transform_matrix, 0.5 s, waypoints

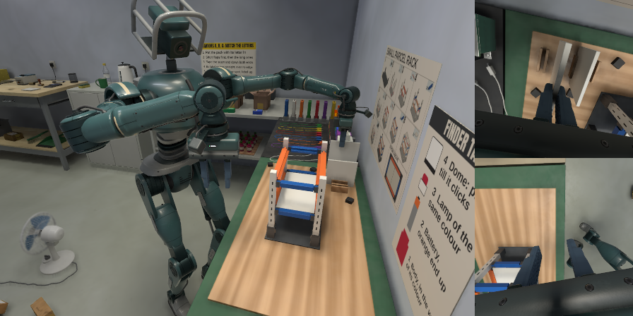R 519 -209 305, 0 0 -100, -75 -66 0, 41. L 508 493 178, 0 0 -100, 46 -89 0, 7. Base. Camera 955 -553 645, -65 62 -45, 70 72 -3
right matrix: 0.657 -0.754 0.003 0.519 -0.754 -0.657 0.001 -0.209 0.001 -0.003 -1.000 0.305; gripper: 0.041
left matrix: 0.887 0.461 0.004 0.508 0.461 -0.887 0.001 0.493 0.004 0.001 -1.000 0.178; gripper: 0.007
base: 0.000 0.000 0.000

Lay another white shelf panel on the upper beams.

right matrix: 0.657 -0.754 0.003 0.519 -0.754 -0.657 0.002 -0.209 0.001 -0.003 -1.000 0.305
left matrix: 0.890 0.455 0.030 0.508 0.456 -0.887 -0.069 0.380 -0.004 0.075 -0.997 0.336; gripper: 0.000
